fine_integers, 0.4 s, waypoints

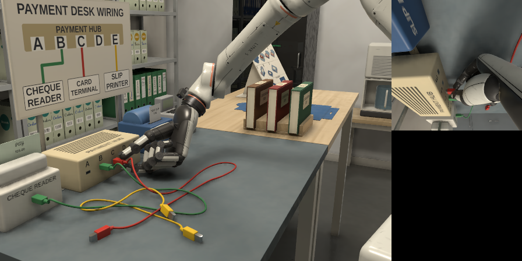R 736 196 917, 41 91 -13, -26 -2 -97, 0, tips 20 66 176, 23 93 178, 9 64 89, -14 61 79, -31 60 72. Base. Camera 21 728 1223, 65 -71 -27, -74 -68 0
73566,19641,91659,-16107,5411,-1453,0,1985,6641,17589,2345,9256,17822,870,6410,8912,-1431,6093,7948,-3116,5962,7226,0,0,0

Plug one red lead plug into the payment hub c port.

74695,20141,91815,-16348,5516,-1499,56,2549,9698,16157,2739,5934,16605,868,6408,8923,-1452,6132,7899,-3055,5957,7230,7,1,1
